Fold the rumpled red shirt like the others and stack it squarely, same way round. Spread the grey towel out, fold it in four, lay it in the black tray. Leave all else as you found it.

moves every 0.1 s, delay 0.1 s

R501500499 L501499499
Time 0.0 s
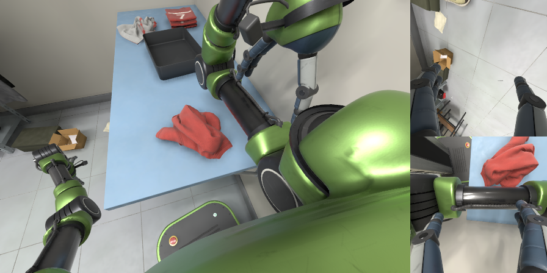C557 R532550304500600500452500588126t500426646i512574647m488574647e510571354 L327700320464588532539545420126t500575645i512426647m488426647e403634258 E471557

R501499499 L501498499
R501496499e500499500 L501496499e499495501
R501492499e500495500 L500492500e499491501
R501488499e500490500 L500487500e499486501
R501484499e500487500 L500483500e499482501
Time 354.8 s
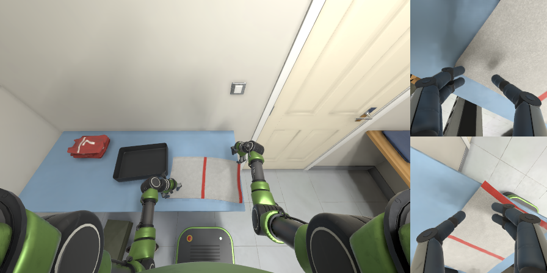C555 R554727368494600504553506416047t500468645i512531647m488531647e560657266 L452738315499600500587501549036t500525643i512472645m488473645e450658224 E500554

L500469528500483499500
L499473537500482500500
L499477542500482500500
L500482545500482500500
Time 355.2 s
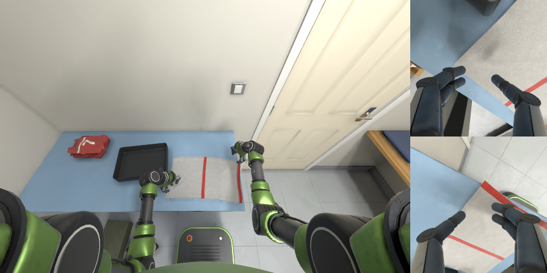C555 R554727368494600504553506416047t500468645i512531647m488531647e560657266 L452728324500600500576500564047t500532645i512468647m488468647e449659229 E500554

L500487546501481500500
L500492546501482500500
L500496547501483500500
L500499548500484500500
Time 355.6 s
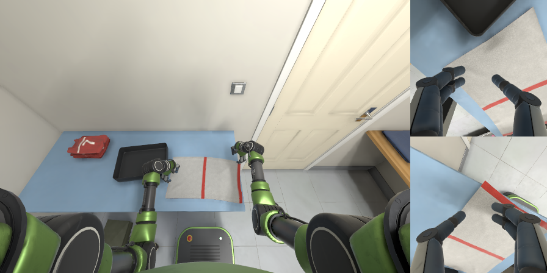C555 R554727368494600504553506416047t500468645i512531647m488531647e560657266 L452724339500600500562500579047t500533645i512468647m488468647e448660241 E500554

L500501548500485500500
L500502548501485500500
L500503548501486500500
L500504547501486500500
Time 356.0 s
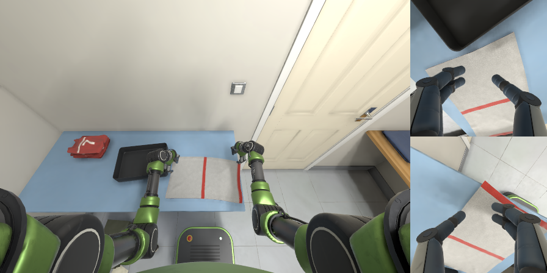C555 R554727367494600504553506416047t500468645i512531647m488531647e560657266 L452725355500600499547500588047t500533645i512468647m488468647e447659255 E500554

L501506546501487500500
L500507542501488500500
L500507536501490500500
L500506528501492500500
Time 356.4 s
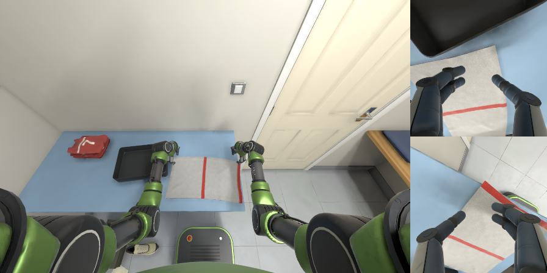C555 R554727367494600504553506416047t500468645i512531647m488531647e560657265 L452727369501600500534500594047t500533645i512468647m488468647e447655269 E500554

L500505520500494500500
L500503511
hold
hold
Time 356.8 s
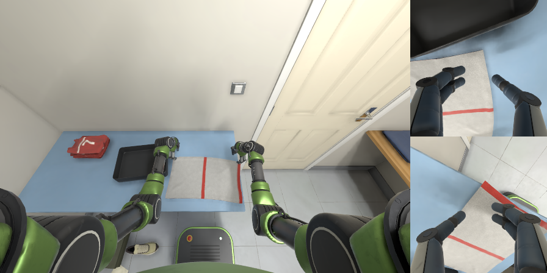C555 R554727367494600504553506416047t500468645i512531647m488531647e560657265 L452729376501600499528500596047t500533645i512468647m488468647e447653275 E500554

hold
R500501499500503500500t500499500i500501500m500501500 L500500499501499500500
R501503500499506501500 L500501499501498500500
R501508501498510501500 L499504499501496500500
R502511502497513502500 L499507499500496501500
